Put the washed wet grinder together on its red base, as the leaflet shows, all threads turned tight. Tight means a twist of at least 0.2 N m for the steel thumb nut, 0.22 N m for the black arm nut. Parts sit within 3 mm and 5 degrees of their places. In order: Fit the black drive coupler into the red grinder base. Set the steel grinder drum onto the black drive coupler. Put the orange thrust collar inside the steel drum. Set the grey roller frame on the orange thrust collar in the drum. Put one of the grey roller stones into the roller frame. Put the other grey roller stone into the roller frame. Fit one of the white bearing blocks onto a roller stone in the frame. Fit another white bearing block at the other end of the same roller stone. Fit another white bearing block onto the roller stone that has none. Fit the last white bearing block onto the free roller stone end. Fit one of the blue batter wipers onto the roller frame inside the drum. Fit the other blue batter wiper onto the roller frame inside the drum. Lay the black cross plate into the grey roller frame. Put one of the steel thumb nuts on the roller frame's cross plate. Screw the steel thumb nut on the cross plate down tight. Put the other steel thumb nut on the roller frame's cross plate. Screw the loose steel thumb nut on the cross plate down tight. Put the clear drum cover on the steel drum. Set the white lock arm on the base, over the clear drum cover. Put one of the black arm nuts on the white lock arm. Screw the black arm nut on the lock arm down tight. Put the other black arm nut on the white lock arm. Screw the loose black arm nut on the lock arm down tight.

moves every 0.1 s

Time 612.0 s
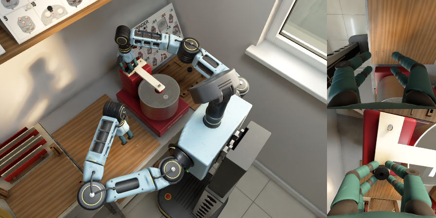C558 R451758472500600500588500452011t518487631i519515631m481519631r481483632e526716462 L451761376500600500428500569043t519530631i519471631m481471631r481529631e440717301

R503499499500508500500t500507497i500491496m500486496r500514495
R503499499500549500500t500509496i500487494m500483494r500519492
R503499500500569501500i500490496m500486495r500517493
R504499501500575501500t500505498i500493497r500515493
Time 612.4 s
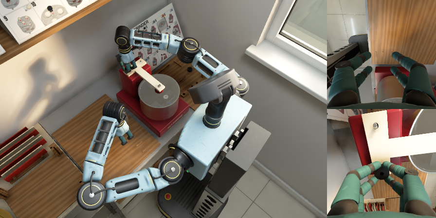C558 R451758471500600500554500416001t519492629i519509629m481513630r481487631e527715463 L451761375500600500428500569043t519530631i519471631m481471631r481529631e440717301

R504499501500576500500t500504499i500494498m500490496r500513495e498497498
R503499501500576500500t500503499i500495498m500491496r500512495
R503499501500576500500t500502499i500496498m500492497r500511495
R503499501500576500500t500501500i500497499m500493498r500509496
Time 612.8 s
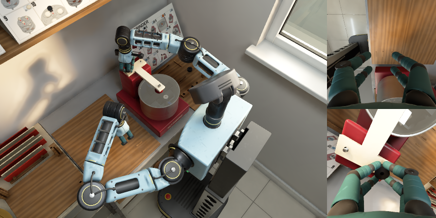C558 R451758471500600500468500405002t519492629i519510629m481514630r481487631e527715463 L451761375500600500428500569043t519530631i519471631m481471631r481529631e440717301

R503499501500576500500i500498499m500494498r500508497
R503499501500576500500e498498498
R502499501500576500500t499500500i500498499m500494498r500506497
R502499501500576500500t499499500i500499499m500495498
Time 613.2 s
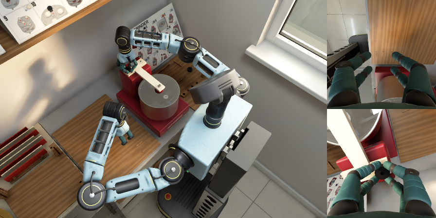C558 R451758471500600500406500465003t519492629i519511629m481515630r481487631e527715463 L451761375500600500428500569043t519530631i519471631m481471631r481529631e440717301

R502499502500577500500i500499500m500496498r500505498e499499497
R503499502500577501500r500506498
R503499503500576501500t500501500i500498499m500494498r500507497
R503499503500576501500t500502499i500496498m500492497r500510496e499496499
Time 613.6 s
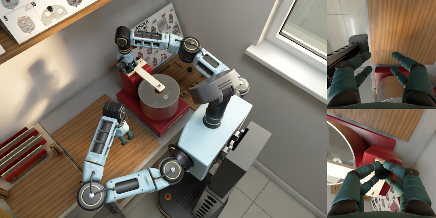C558 R451758471500600500414500551003t519491629i519511629m481514630r481487631e527714463 L451761375500600500428500569043t519530631i519471631m481471631r481529631e440716301

R503499503500576500500
R504499503500576500500t500503499i500495498m500491497r500511496
R504499503500576500500
R504499503500576500500t500504499i500494498m500491497e499499498
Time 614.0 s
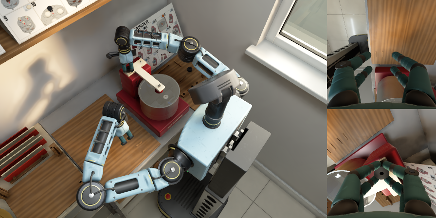C558 R451758471500600500475500597002t519491629i519510629m481513630r481487631e527714463 L451761375500600500428500569043t519530631i519471631m481471631r481529631e440717301

R504499502500577500500t499503499i500495499m500492498e499496497
R505499502500577500500i500497499m500494498r500510496
R505499502501576500500t499502499i500498499m500495498
R505499501500576500500t499500500i500500499m500497499r500507498
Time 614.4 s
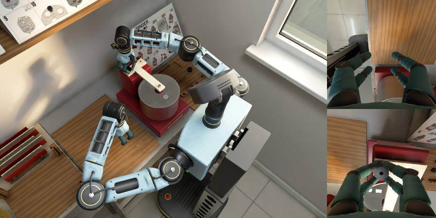C558 R451758471500600499560500580002t519491630i519510629m481512630r481486631e527712462 L451761375500600500428500569043t519530631i519471631m481471631r481529631e440717301

R505499501500575500500t500494501i500506501m500503500r500500499
R504499501500558500500t500488501i500512502m500509501r500494500
R504499501500534500500t500488501i500513503m500510501r500492500
Rt500491501i500511502m500508501r500493500
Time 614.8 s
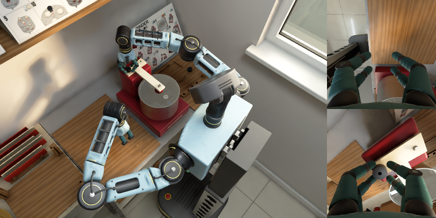C558 R452758472500600500598500519024t519479631i519520631m481520631r481479631e528713463 L451760376500600500428500569043t519530631i519471631m481471631r481529631e440717301

Rt500496501i500505501r500495500
Rt500499500i500501500r500499500
hold
hold
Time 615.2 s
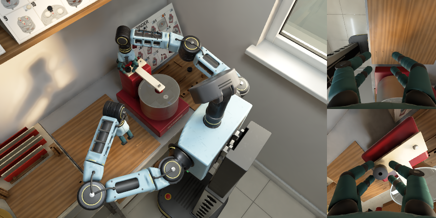C558 R451758472500600500598500518029t519477631i519523631m481523631r481477631e527713463 L451761376500600500428500569043t519530631i519471631m481471631r481529631e440717301

R502499499500475500500e499499497
R502500500500451500500
R502500500500432500500
R502500500500426500500e498501498
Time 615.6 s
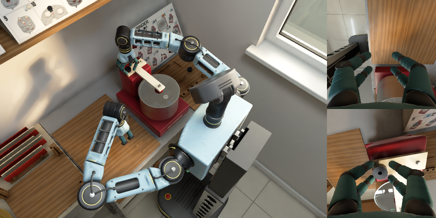C558 R451758472500600500575500567029t519477631i519523631m481523631r481477631e527713462 L451761375500600500428500569043t519530631i519471631m481471631r481529631e440717301

R502499500500424500500
R502499500500424501500
R502499499500425501500
R502500500500425501500
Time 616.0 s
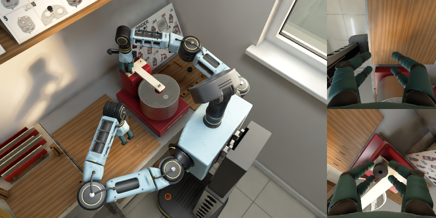C558 R451758472500600500495500600029t519477631i519523631m481523631r481477631e527713463 L451761375500600500428500569043t519530631i519471631m481471631r481529631e440716301

R502500500500425500500e498500497
R502500500500424500500
R502499500500424500500
R502499499500424500500
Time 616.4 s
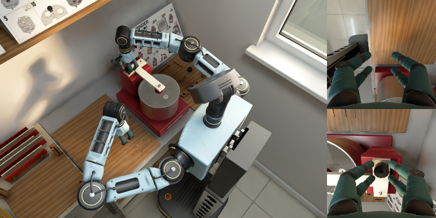C558 R451758472500600500426500567029t519477631i519523631m481523631r481477631e527713463 L451761376500600500428500569043t519530631i519471631m481471631r481529631e440717301

R502500500500425500500
R502500500500425500500
R502500500500425500500e498501498
R502500500500424500500
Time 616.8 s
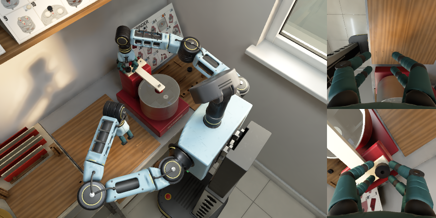C558 R451758472500600500404500473029t519477631i519523631m481523631r481477631e527715463 L451761376500600500428500569043t519530631i519471631m481471631r481529631e440717301

R502499500500424500500
R502499499500424500500
R502500499500425500500e500501498
R502500499500425500500t500505500i500495500m500495500r500505500
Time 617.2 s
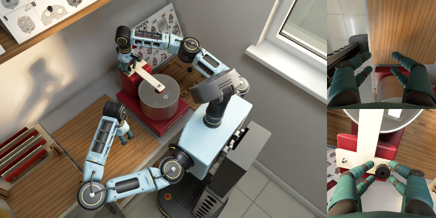C558 R451758472500600500461500408029t519477631i519523631m481523631r481477631e527715463 L451761376500600500428500569043t519530631i519471631m481471631r481529631e440716301

R502499500500425500500
R502499500500424500500t500505500i500495500m500495500r500506500
R502500500500424501500t500505500i500495500m500495500r500506500e498499499
R502500500500424501500t500505500i500495500m500498500r500505500
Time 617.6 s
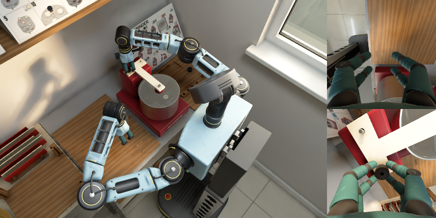C558 R451758472500600499537499407017t519483631i519517631m481517631r481483631e527715463 L451761375500600500428500569043t519530631i519471631m481471631r481529631e440717301

R503499500500424501500t500502500i500496499m500496499r500504499
R503499500501433500500t500504498i500492497m500491497r500510496
R503500500501474500500t500508496i500486494m500484494r500516493
R503500501500521500500t500508496i500486494m500484493r500518492
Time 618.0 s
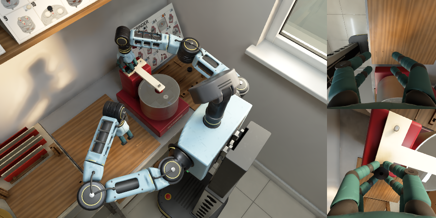C558 R451758471500600500590500457005t519489629i519510629m481513630r481485631e527716463 L451761375500600500428500569043t519530631i519471631m481471631r481529631e440717301

R503499501500556500500t500507497i500488494m500484492r500519491e500498498
R503499501500570500500i500490495m500486493r500518492
R503499501500574500500t499504498
R503499501500575500500
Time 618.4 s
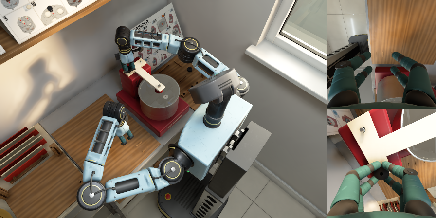C558 R451758471500600500530500405001t519491628i519508628m481512630r481486631e527715463 L451761375500600500428500569043t519530631i519471631m481471631r481529631e440716301

R503499501500575500500r500516493e499497497
R503499501500575500500
R503498502500575500500i500490495m500484493r500517492
R503498502500575500500
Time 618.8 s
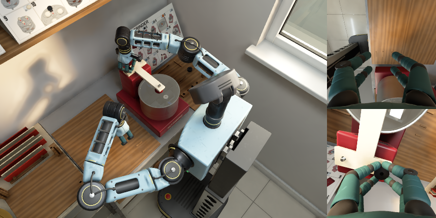C558 R451758471500600500446500416001t519491628i519508628m481512630r481487630e527715463 L451761375500600500428500569043t519530631i519471631m481471631r481529631e440717301

R503499502500575500500
R503499502500575500500
R503499502500575500500e500498498
R503499502500575500500
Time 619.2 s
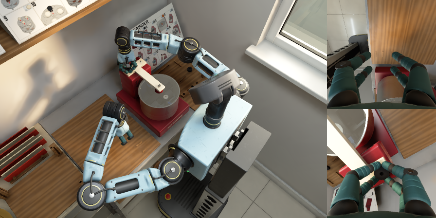C558 R451758471500600500401500487001t519491628i519508628m481512630r481487630e527715463 L451761375500600500428500569043t519530631i519471631m481471631r481529631e440717301

R504498503500575500500
R504498503500575500500
R504499503500575500500e501497498
R504499503500575500500
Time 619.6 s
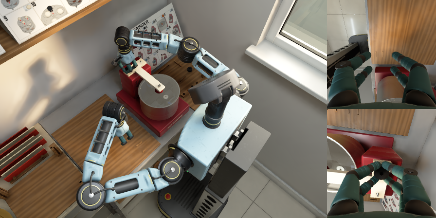C558 R451759471500600500426501567001t519491628i519508628m481512630r481487630e527714463 L451761375500600500428500569043t519530631i519471631m481471631r481529631e440716301

R505498502500575501500
R505498502500575500500
R505498502500575500500
R505498502500575500500e498498498
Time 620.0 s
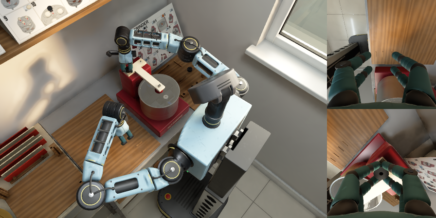C558 R451759471500600499504501600001t519491628i519508628m481511629r481486630e527714463 L451761376500600500428500569043t519530631i519471631m481471631r481529631e440717301

R505498501501575500500e499495497
R505498501501575500500t500505498m500487494
R505498501500575500500
R504498501500572500500t500504499i500493497m500490496r500514495
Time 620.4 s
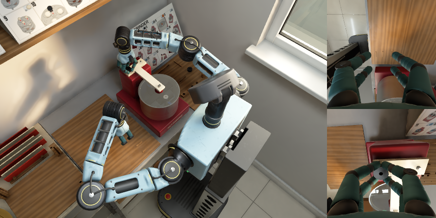C558 R451759471500600500579500561001t519490628i519507628m481511629r481486631e527713463 L451761375500600500428500569043t519530631i519471631m481471631r481529631e440717301

R504498501500558500500t500501500i500498499m500497499r500505499
R504498501500537500500t500499500i500501500m500501500r500499500
R504499500500498500500t500497500i500503500m500503500r500497499e498498498
R503499500501462500500t500495500i500505500m500505500r500496499e498499498
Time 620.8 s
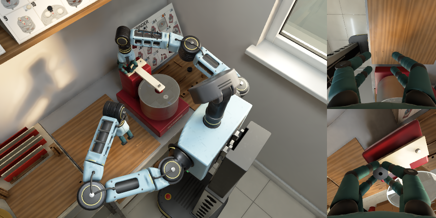C558 R451758472500600499594500533004t519488628i519509628m481513630r481482631e527713463 L451761376500600500428500569043t519530631i519471631m481471631r481529631e440717301

R503499500501437500500t499490501i500513501m500510500r500494499
R502499500500427500500t499488502i500515502m500511501r500495500
R502499499500425500500t499489502i500510502m500507501r500497500
R502500500500424500500t500496502i500504502m500503501r500500501e499501498
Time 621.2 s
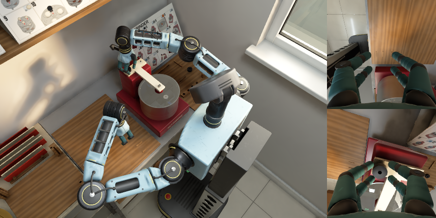C558 R451758472500600500538500592030t518475631i519522630m481523631r481477631e527713463 L451761376500600500428500569043t519530631i519471631m481471631r481529631e440716301

R502500500500424500500t500501501
R502500500500424500500
R502499500500425500500
R502499500500425500500
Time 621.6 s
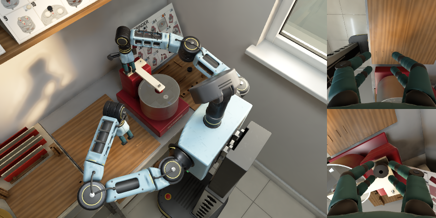C558 R451758472500600500452500588029t518477631i519522631m481523631r481478631e527714463 L451761376500600500428500569043t519530631i519471631m481471631r481529631e440717301

R502500500500425500500e498501499
R502500499499424500500
R502499500500424500500
R502499500500424500500
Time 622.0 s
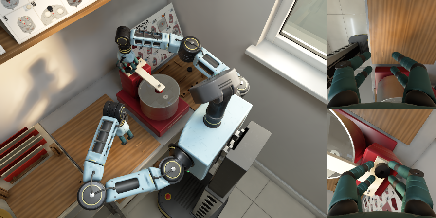C558 R451758472500600500401500517028t518477631i519522631m481523631r481478631e527714463 L451761375500600500428500569043t519530631i519471631m481471631r481529631e440716301

R502499500500425500500
R502500500500425500500e499501498
R502500499500425500500
R502500500500424500500
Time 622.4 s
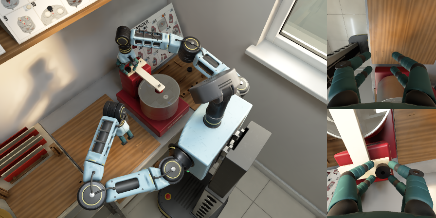C558 R451758472500600500425500434028t518477631i519522631m481523631r481478631e527715463 L451761376500600500428500569043t519530631i519471631m481471631r481529631e440717301

R502499499500424500500
R502500500500424500500t500505500i500495500m500495500r500505500e498499497
R502500500500425500500
R502499500501425500500t500506500i500495500m500495500r500506500
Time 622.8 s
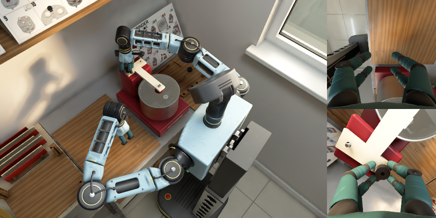C558 R451758472500600499504499400020t518482631i519518631m481519631r481482631e527715463 L451761376500600500428500569043t519530631i519471631m481471631r481529631e440717301

R502499499501425500500t500506500i500495500m500495500r500506500
R502499499500424500500t500503500i500497500m500499500r500502500
R503500500500424500500t500504498i500494498m500494498r500507497
R503500500500428500500t500506496i500488495m500488495r500513494e499500499
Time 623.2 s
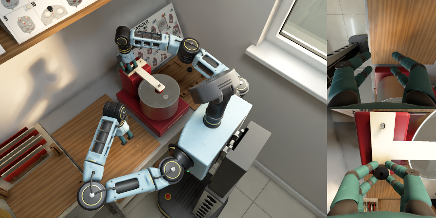C558 R451758472500600500581499441010t518487630i519513630m481515630r481485631e527716463 L451761375500600500428500569043t519530631i519471631m481471631r481529631e440717301

R503499500500449501500t500509496i500485493m500484493r500517492
Rt500509496i500485493m500483493r500519491
Rt500507497i500488494
R503498500i500490495r500519491
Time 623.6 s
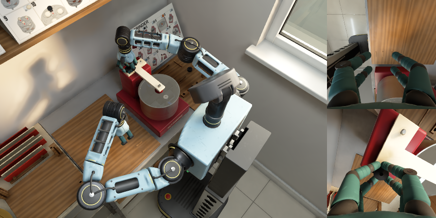C558 R451759472500600500596500471000t519491628i519506627m481513629r481486630e527716463 L451761376500600500428500569043t519530631i519471631m481471631r481529631e440716301

Ri500493497r500520491
Ri500494497
R503498500500513500500
R503498500500536500500t500505498
R503498500500558500500
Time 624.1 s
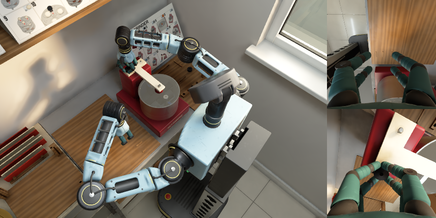C558 R451759472500600499593500464000t519491628i519506628m481513630r481486630e527716463 L451761375500600500428500569043t519530631i519471631m481471631r481529631e440716301

R503499500500570500500m500484492
R503499500500573500500r500519491e499498498
R503499500500574500500i500494498m500485493r500518492
R502498500500574500500i500495498
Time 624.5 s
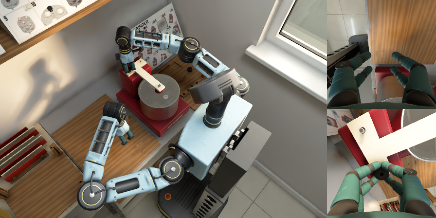C558 R451759471500600500530500404000t519492628i519507628m481514630r481487630e527715463 L451761375500600500428500569043t519530631i519471631m481471631r481529631e440717301

R502499501500574500500
R502499501500574500500t499503499r500517492e497498497
R502499501500574500500r500516492
R502499501500574500500m500485494r500515493
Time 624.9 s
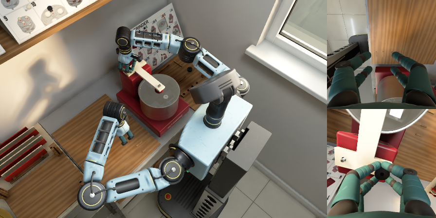C558 R451759471500600500446500416000t519492628i519507628m481514630r481488630e527715463 L451760375500600500428500569043t519530631i519471631m481471631r481529631e440717301

R502499502500574500500t500502499i500495498
R502499502499574500500i500496498m500486494r500514493e498497497
R502499503500574500500
R502499503500574500500i500497499m500485494r500514494
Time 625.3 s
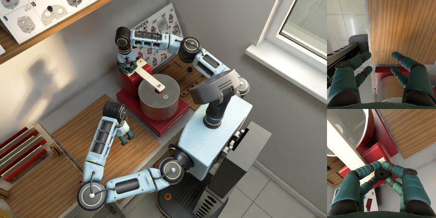C558 R451759471500600500401500487000t519492628i519507628m481514630r481487630e527715463 L451761375500600500428500569043t519530631i519471631m481471631r481529631e440717301

R503499503500574500500
R503499504500574501500m500484493e500498500
R504499504500574501500r500515493e500496500
R504499504500574500500m500485493e500497498
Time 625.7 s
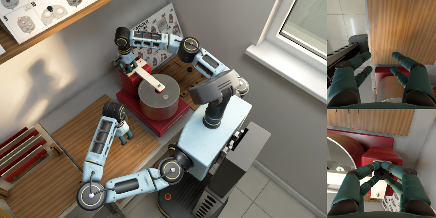C558 R451759471500600500426500568000t519491628i519507628m481514630r481487630e527714463 L451761375500600500428500569043t519530631i519471631m481471631r481529631e440717301

R505499503500574500500m500486494e498497498
R505499503500575500500
R505499503500575500500
R506499502500574500500
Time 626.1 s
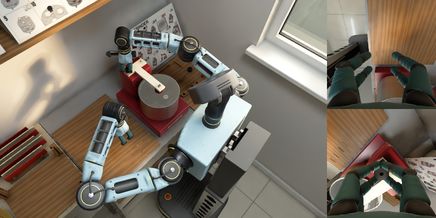C558 R450759471500600500505500600000t519491628i519507628m481513630r481486631e527713463 L451761375500600500428500569043t519530631i519471631m481471631r481529631e440716301

R506499502500574500500
R506499501500574500500m500486493r500517492e498496498
R506499501500574500500
R505499500500565500500t500502499i500499499m500493497r500509496 L503499500
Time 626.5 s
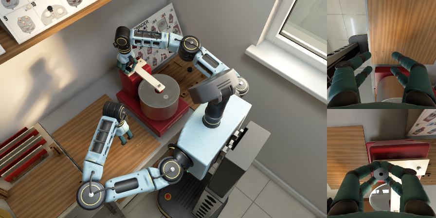C558 R451759472500600500580500560000t519490629i519506628m481512629r481486631e528712463 L451761376500600500428500569043t519530631i519471631m481471631r481529631e440717301

R505499500500549500500t500501500i500501500m500501500r500501500
R504499500500517500500t500498500i500503500m500503500r500498500
R504499500500478499500t500496500i500505500m500504500r500497500
R504499499501447499500t500491501i500512502m500508501r500494500
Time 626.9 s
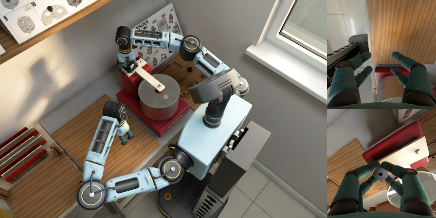C558 R451759472499600500596501527002t519489629i519507628m481515629r481483631e528712463 L451761376500600500428500569043t519530631i519471631m481471631r481529631e440717301

R503499499501430500500t500489501i500516502m500509501r500495499e497502498
R502499499500425500500t499489502i500513503m500505501r500496499
R502500500500424500500t499491502i500507502m500502501r500499500
R502500500500424500500t500498501i500502501
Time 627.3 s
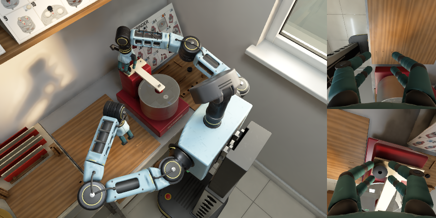C558 R451758472500600500538500592030t518475631i519522631m481522631r481477631e527713463 L451761376500600500428500569043t519530631i519471631m481471631r481529631e440717301

R502500500500424500500t500502500e499501499
R502500500500424500500
R502499500500425500500
R502500500500425500500
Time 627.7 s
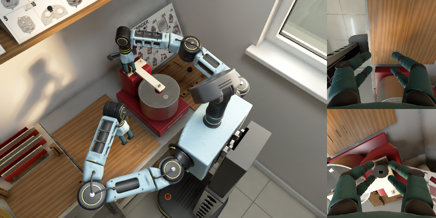C558 R451759472500600500452500588029t518477631i519523631m481522631r481477631e527714463 L451761376500600500428500569043t519530631i519471631m481471631r481529631e440717301

R502500500500425500500
R502500500500424500500e498502499
R502499500500424500500
R502499499500424500500
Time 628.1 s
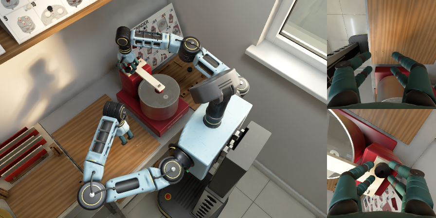C558 R451759472500600500404500528029t518477631i519523631m481522631r481477631e527715463 L451761376500600500428500569043t519530631i519471631m481471631r481529631e440717301

R502499499500425500500e496499497
R502500500500425500500
R502500500500425500500
R502499500500424500500
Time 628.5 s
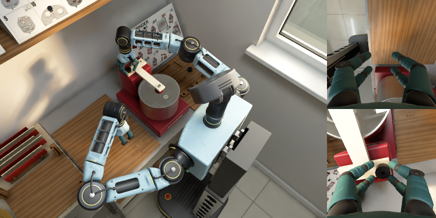C558 R451759472500600500425500434029t518477631i519523631m481522631r481477631e527715463 L451761375500600500428500569043t519530631i519471631m481471631r481529631e440717301

R502499500500424500500
R502500500501424500500t500505500i500495500m500495500r500505500e497500498
R502500500501425500500
R502499499501425500500t500505500m500495500r500505500
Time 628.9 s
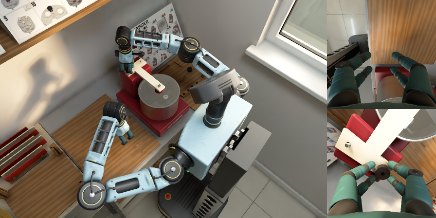C558 R451759472500600500504500400022t518481631i519520631m481519631r481480631e527715463 L451761376500600500428500569043t519530631i519471631m481471631r481529631e440717301

R502499499500424500500t500505500i500495500m500495500r500505500
R502500500500424500500t500505500i500495500m500501500r500505500
R503500500500424500500t500502500i500498500m500499500r500502500e499500499
R503500501500438500500t500502499i500496498m500494498r500505498
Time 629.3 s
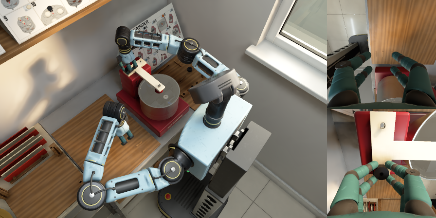C558 R451759472500600500581500441012t518486631i519515631m481517631r481484631e527716463 L451761375500600500428500569043t519530631i519471631m481471631r481529631e440717301

R503499500500462500500t500506497i500490496m500486495r500512495
Rt500510495i500484492m500481491r500520491
R502499500500495501500i500486494m500482492
R503499500500499501500t500504498i500494497m500487494r500517493
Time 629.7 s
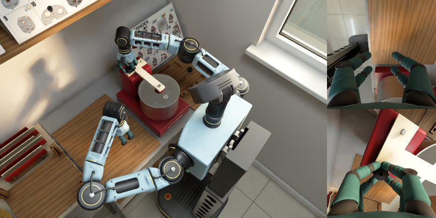C558 R451759472501600500596499471000t519491628i519506627m481513630r481485631e527716463 L451761375500600500428500569043t519530631i519471631m481471631r481529631e440717301

R503498500t500501499i500500501m500488495r500514494
Rt500501500i500502501m500489496r500513495
R503498500500504500500t500505498i500496498m500484492r500519491
R503499500500522500500t500513494i500484491m500472484r500530483
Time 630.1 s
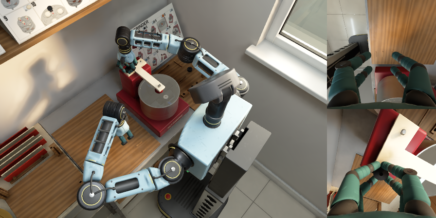C558 R451759472500600500595500470000t519491628i519506627m481513630r481485631e527716463 L451761375500600500428500569043t519530631i519471631m481471631r481529631e440717301

R503499500500544500500t500512494m500473485r500529484
R503498500500560500500t500512494i500484491m500471483r500531482
R503498500500566500500t500515492i500481488m500468479r500533479e498497497
R503498500500567500500t499517490i500478485m500465475r500536475
